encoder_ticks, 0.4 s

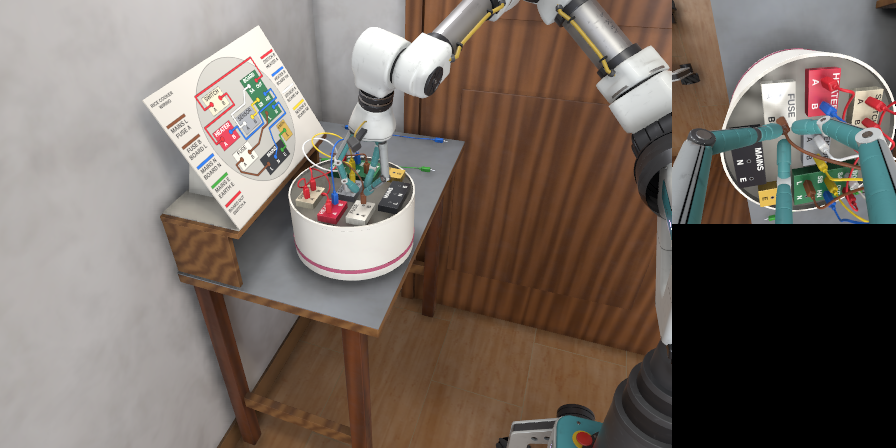R joints 146 31 -121 114 111 -77 108, 609 -130 953, 17 -13 -98, 78 -59 21, 11, tips 0 -9 199, 14 8 200, -10 6 199. Torso joints 197. Base. Camera 339 714 1553, 29 -73 -61, -94 -32 -7
3712,2399,677,3342,3314,1173,3277,11,0,-9,199,14,8,200,-10,6,199,197,0,0,2048

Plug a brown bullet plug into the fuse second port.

3701,2398,672,3349,3303,1182,3284,3,0,-2,199,13,8,200,-4,2,200,197,0,0,2048
